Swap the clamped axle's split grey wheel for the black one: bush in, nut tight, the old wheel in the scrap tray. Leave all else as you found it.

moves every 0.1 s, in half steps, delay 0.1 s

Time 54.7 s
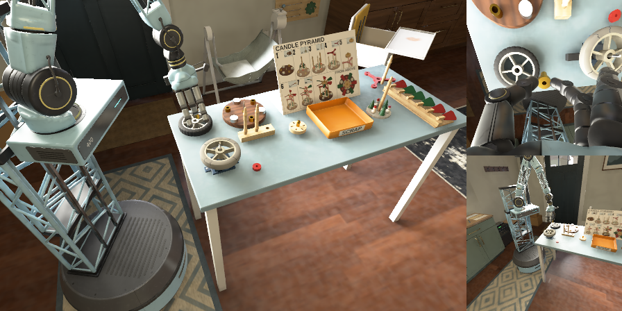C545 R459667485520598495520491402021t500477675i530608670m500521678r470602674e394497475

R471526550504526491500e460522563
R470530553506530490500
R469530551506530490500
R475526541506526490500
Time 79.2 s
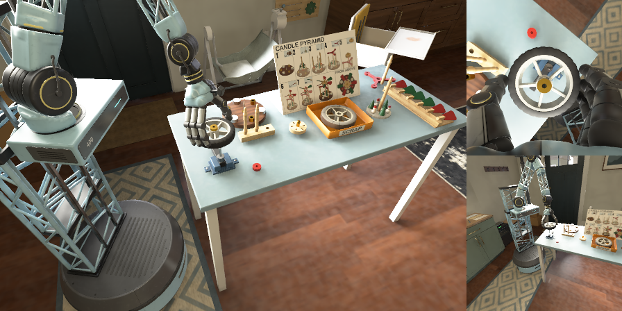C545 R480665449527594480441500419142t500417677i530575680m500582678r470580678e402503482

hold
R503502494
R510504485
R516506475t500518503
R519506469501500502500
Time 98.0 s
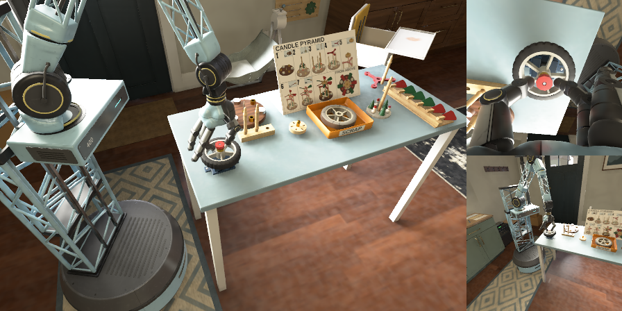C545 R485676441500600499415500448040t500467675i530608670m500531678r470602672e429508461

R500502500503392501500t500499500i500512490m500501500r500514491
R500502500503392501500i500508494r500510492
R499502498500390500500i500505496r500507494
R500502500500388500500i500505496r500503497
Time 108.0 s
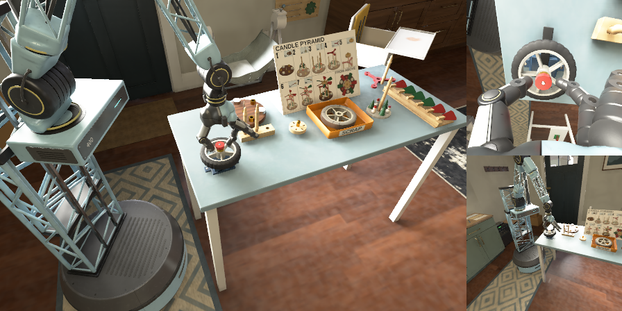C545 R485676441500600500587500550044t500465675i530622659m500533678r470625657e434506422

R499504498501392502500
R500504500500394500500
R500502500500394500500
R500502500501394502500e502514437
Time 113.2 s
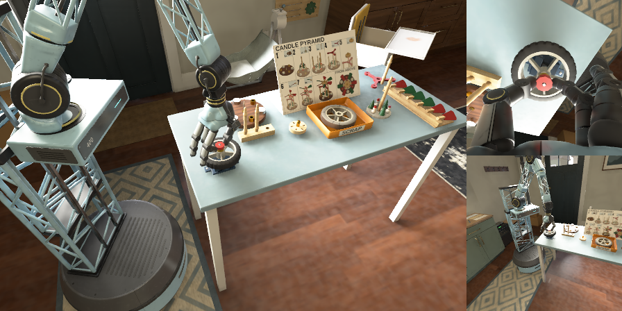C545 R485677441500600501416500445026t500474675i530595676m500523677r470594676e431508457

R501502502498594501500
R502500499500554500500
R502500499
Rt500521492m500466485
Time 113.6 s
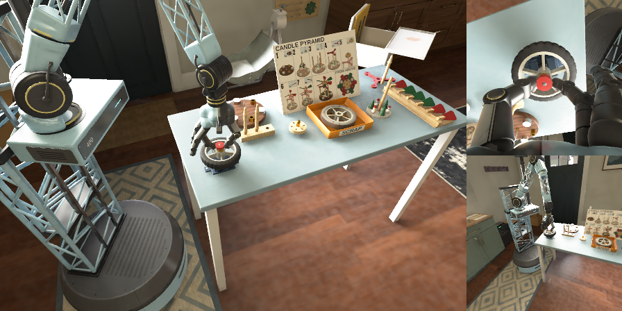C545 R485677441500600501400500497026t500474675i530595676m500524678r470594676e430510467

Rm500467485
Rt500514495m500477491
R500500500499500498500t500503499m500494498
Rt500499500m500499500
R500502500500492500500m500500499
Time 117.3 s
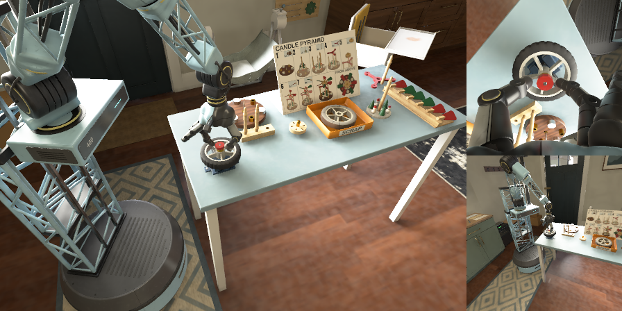C545 R485677441500600500404500528045t500465675i530625657m500533678r470624657e438518386

R500502500500470500500t500510500m500490500
R500502500500492500500t500504499i500499501m500494499
R500502500500504500500t500513496i500496503m500480493r500497503
R500502500500508500500t500522491i500493506m500466484r500493506
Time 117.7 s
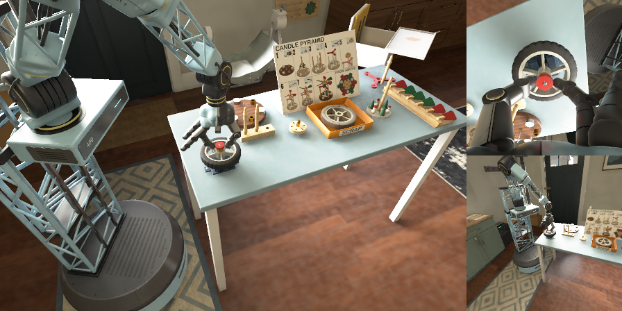C545 R485677441500600500400500501031t500472676i530625657m500526678r470624657e438520382

R500502500500532500500t500527488i500493506m500459479r500493506e497490511
R500502500500568500500t500526489i500492506r500492506
R500500500500590500500t500527488i500492506m500459479r500492506
R500500500500598500500t500527489i500492506r500492506
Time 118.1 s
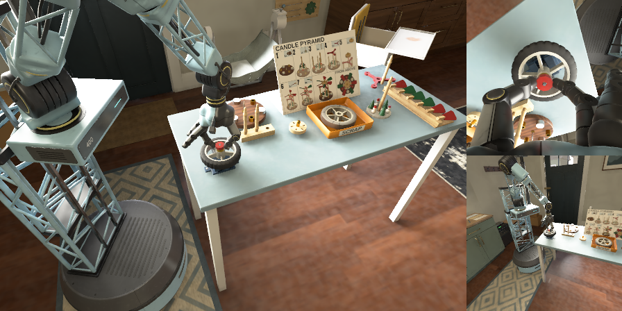C545 R485677441500600500404500527026t500475674i530617664m500524677r470617663e438518386

R500500500500600500500i500492505r500492505
R500500500500600500500i500492505r500492505
R501500502500600500500
R501500502498600501500i500494504r500493504
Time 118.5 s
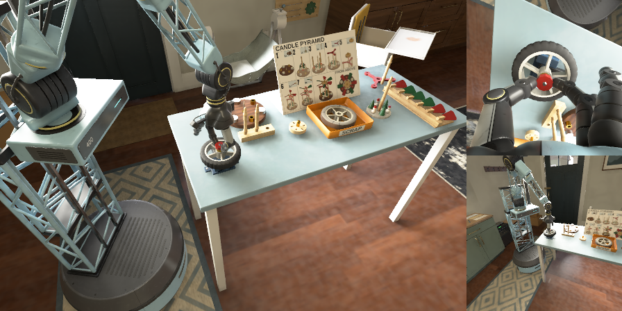C545 R485677441500600501447499585026t500475674i530606671m500524677r470607670e437513397

R501500502498602501500
R501500502499604498500
R500500500499606498500i500500499r500497501e490484549
R503500501500608500500
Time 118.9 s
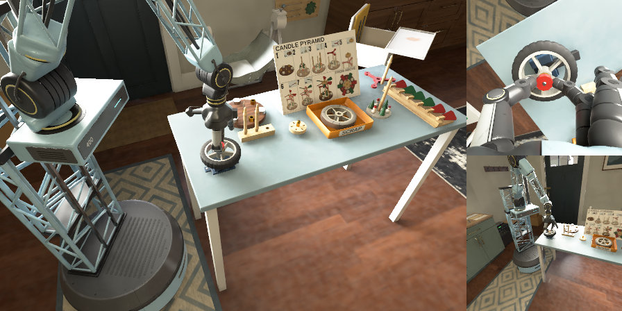C545 R485677441500600500521500598026t500474675i530601674m500524677r470601674e436509409

R503500501500610500500i500500499r500497501
R502500499500610500500i500496502r500496502
R503500501500610500500i500494503
R503500501500612500500
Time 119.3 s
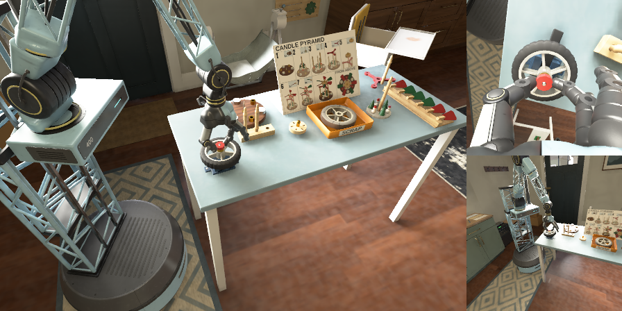C545 R485677441500600500586500552026t500474675i530600674m500523677r470597675e435507419

R503500501497614499500
R502500499497614499500
R502500499500614500500
R502500499500616500500
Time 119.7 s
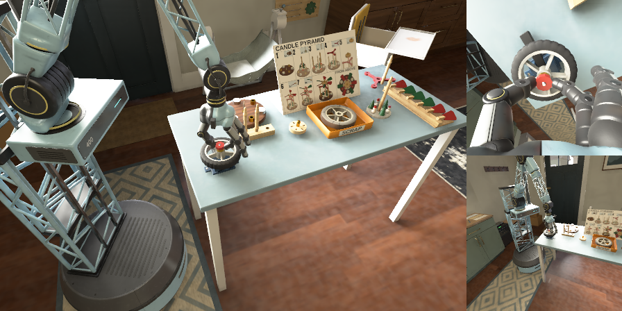C545 R485677441500600500595500470026t500474675i530596676m500523677r470595677e434505431

R502500499500616500500
R502500499499614498500i500499500m500461480
R502500499499614498500
R502500499498614501500
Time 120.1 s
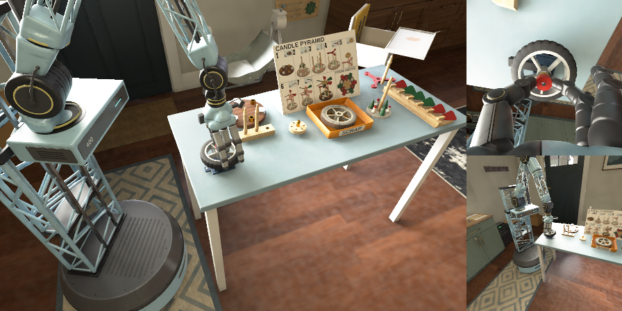C545 R485677441500600501539501408026t500474675i530595676m500523677r470595677e433505441

R502500499498614501500e492504548
R502500499497614499500
R502500499499612498500
R502500499500604500500
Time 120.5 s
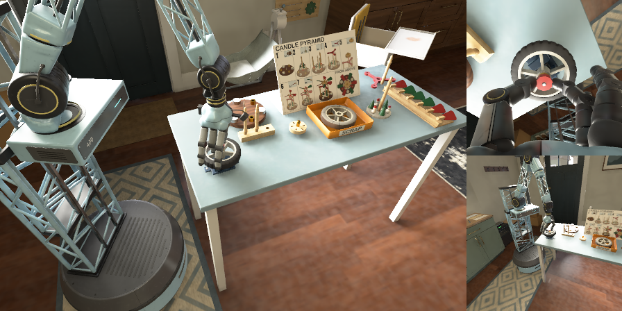C545 R485677441500600500456500410026t500474675i530595676m500524677r470595677e431506451

R502500499500590500500
R502500499498578501500t500526489m500461481
R501500497498572501500
R501502497500562500500
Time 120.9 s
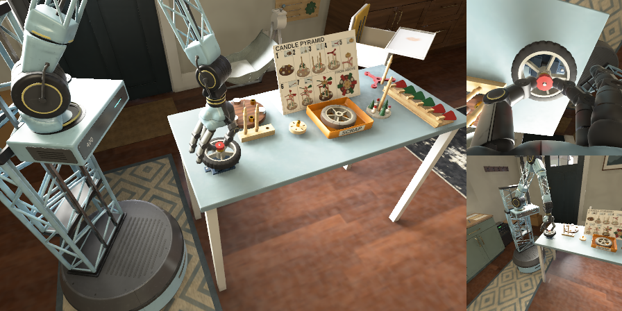C545 R485677441500600500409500458027t500474675i530595676m500525677r470595677e431508461

R502502495499536498500
R501502497500512500500t500524490m500462482
Rt500523490m500463482
Rm500463483
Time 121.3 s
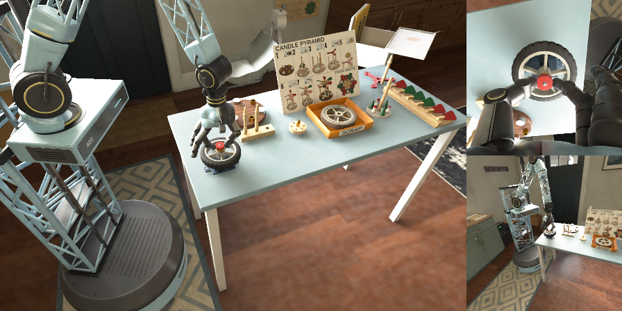C545 R485677441500600500401500485026t500475675i530595676m500524677r470595677e430510465

Rt500515494m500475490
R499502498t500504499m500494498
R499502498500498500500t500499500m500500501
Rm500499500
R499498498501494497500m500499500
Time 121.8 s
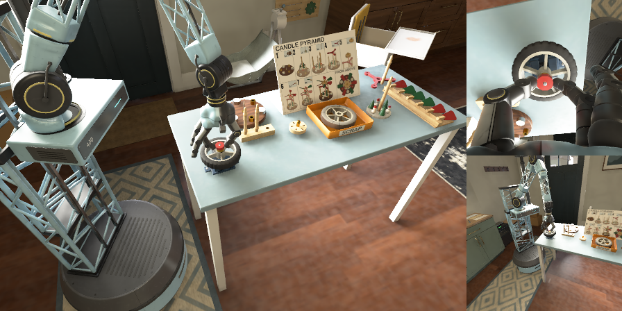C545 R485677441500600500401500485029t500474675i530595676m500526678r470595677e430509465

R497484499501486493500t500500499m500499499
R497464499500476488500t500497500m500502499
R497438499500466484500t500492500i500510495m500506499r500510495
R496418500498460480500t500489501i500517491m500510500r500517491
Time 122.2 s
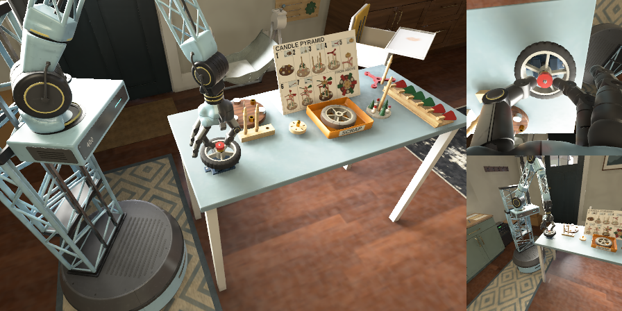C545 R485673441505600500403505475030t500473675i530595676m500527678r470595677e425505461

R496408500497460479500t500487501i500517491m500512501r500522486
R495406498496462480500t500486501i500516489m500512501r500519487
R495408498494464481500t500486500i500514489m500512500
R494410501492466482500t500487500i500511491m500512500r500508493
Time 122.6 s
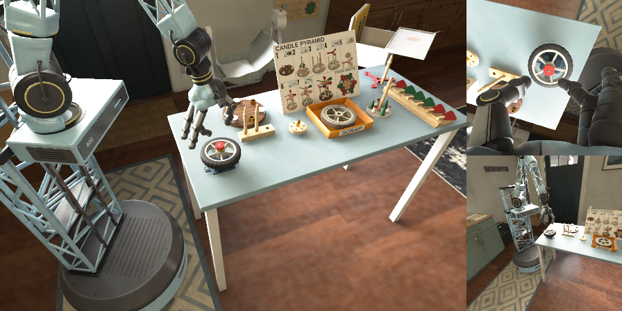C545 R484654441520598502417518448056t500460676i530613666m500539678r470616664e404493450

R491422500493468483500t500487500m500512500
R493444499492472486500t500490500m500509500
R496468497494480489500i500502499
Rr500501499
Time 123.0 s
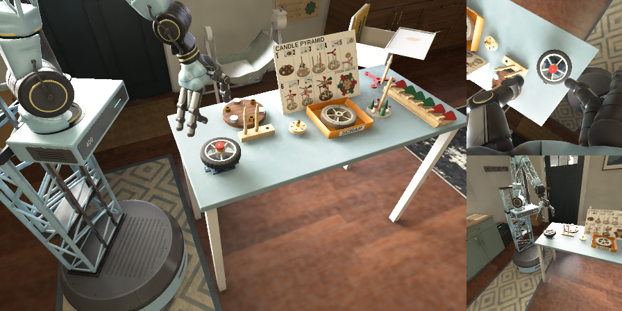C545 R483636441532595503434524429084t500446676i530624658m500553678r470623658e383486438

R500500500
hold
hold
hold
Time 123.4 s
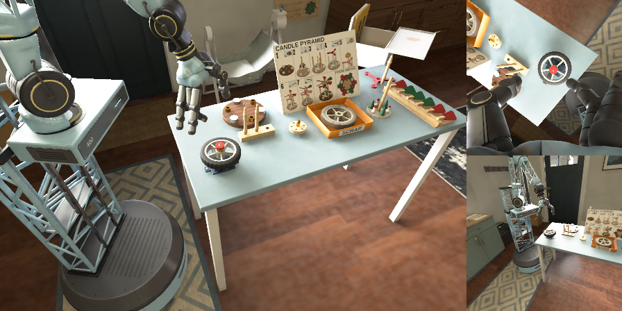C545 R483635441534594503438525426088t500443676i530625657m500555678r470624657e380486436

hold
hold
hold
hold
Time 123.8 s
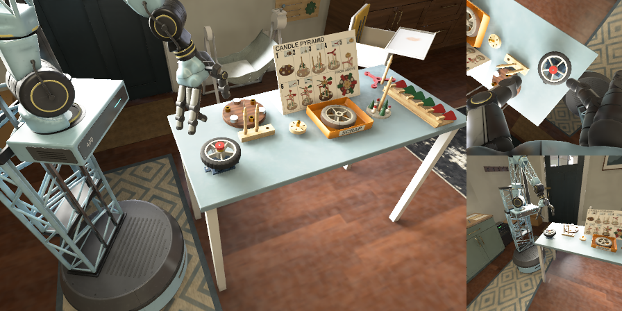C545 R483635441534594503438525426088t500443676i530625657m500555678r470624657e380486436

hold
hold
hold
hold
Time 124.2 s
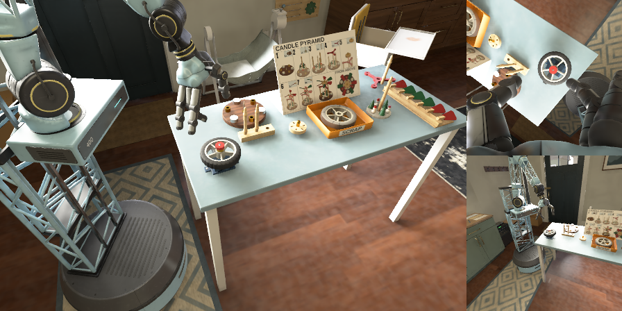C545 R483635441534594503438525426088t500443676i530625657m500555678r470624657e380486436

done
